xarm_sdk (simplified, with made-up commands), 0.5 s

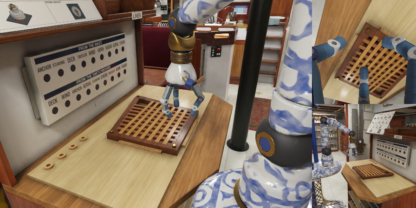R 327 -138 183, 1 0 -100, 100 1 1, 66, tips 0 -41 147, 35 21 147, -36 21 147. Base. Camera 150 437 487, 37 -83 -43, -92 -40 -2
arm.set_servo_cartesian([327.2, -138.1, 183.4, 179.6, 0.1, 90.7])
arm.set_gripper_position(395)
arm.move_thumb(0.0, -41.2, 147.0)
arm.move_index(35.3, 20.5, 146.9)
arm.move_middle(-35.5, 20.5, 146.8)
base.move(0.0, 0.0, 0.0)

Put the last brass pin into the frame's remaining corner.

finish()
